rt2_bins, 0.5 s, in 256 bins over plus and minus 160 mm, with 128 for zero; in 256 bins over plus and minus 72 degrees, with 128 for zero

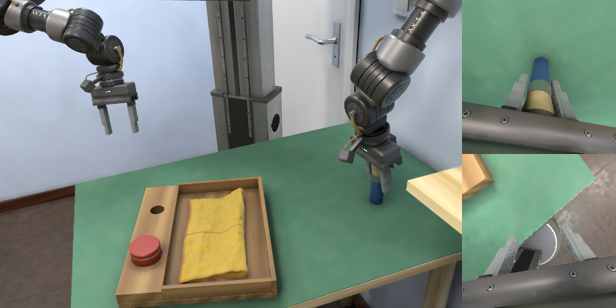R 318 -142 133, 16 15 -98, 31 -94 -9, 70. L 187 512 53, -19 14 -97, -61 -79 0, 35. Camera 1020 665 601, -73 -48 -49, -51 86 -9

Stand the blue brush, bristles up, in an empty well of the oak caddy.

0 128 128 128 128 128 128 93 143 105 165 128 128 128 197
